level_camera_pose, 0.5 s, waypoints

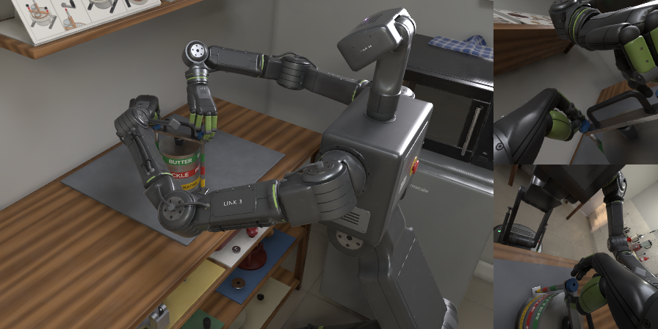R -93 715 1207, -16 98 -8, 43 0 -90, 36, tips 15 21 124, 23 72 125, 6 72 125, -10 40 66, -22 39 60. L -237 707 1256, 2 82 58, -2 58 -81, 0, tips 15 -44 122, 25 -49 125, 6 -50 125, -10 -41 62, -21 -39 56. Base. Camera 933, 3 56 83, 100 -5 0
R477679552484598492543500410036t500500500i500500500m500500500r500500500l500500500 L441677564502582558498558419000t500500500i500500500m500500500r500500500l500500500 B500500500

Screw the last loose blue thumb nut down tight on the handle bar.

R477679552484598492543500410022t499507500i500493500m500492500r500500501l501500500 L441678564502582557498557418000t500499499i499502499m500503499r500500499
